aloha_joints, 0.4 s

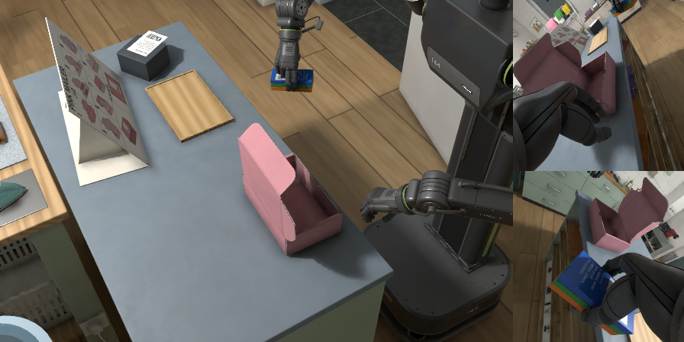R joints 52 94 -67 121 106 -45 -36, 391 -326 974, -1 -1 -100, 59 81 -1, 47, tips 12 9 105, 20 69 105, 5 69 105, -9 35 47, -18 35 43. L joints 64 69 -73 117 93 -48 -21, 456 190 983, 3 -8 -100, -47 88 -8, 15, tips 13 -25 105, 18 -53 105, 3 -53 105, -11 -53 102, -23 -54 92. Torso joints 757. Base. Camera 1042 832 2089, -27 -61 -75, -89 46 -5
[1.125, 1.212, -1.270, 2.048, 1.625, -0.840, -0.359, 0.18, 0.013, -0.025, 0.105, 0.018, -0.053, 0.105, 0.003, -0.053, 0.105, -0.011, -0.053, 0.102, -0.023, -0.054, 0.092, 0.913, 1.642, -1.161, 2.119, 1.843, -0.785, -0.625, 0.58, 0.012, 0.009, 0.105, 0.020, 0.069, 0.105, 0.005, 0.069, 0.105, -0.009, 0.035, 0.047, -0.018, 0.035, 0.043, 0.757, 0.000, 0.000, 0.000]

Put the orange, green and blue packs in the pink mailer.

[1.001, 1.168, -1.172, 1.838, 1.964, -0.704, -0.804, 0.08, 0.013, -0.033, 0.103, 0.018, -0.049, 0.104, 0.003, -0.050, 0.104, -0.011, -0.052, 0.102, -0.023, -0.054, 0.092, 0.954, 1.307, -1.105, 2.239, 1.256, -0.919, 0.190, 0.40, 0.013, 0.028, 0.102, 0.019, 0.060, 0.104, 0.005, 0.059, 0.103, -0.008, 0.035, 0.047, -0.018, 0.035, 0.043, 0.757, 0.000, 0.000, 0.000]
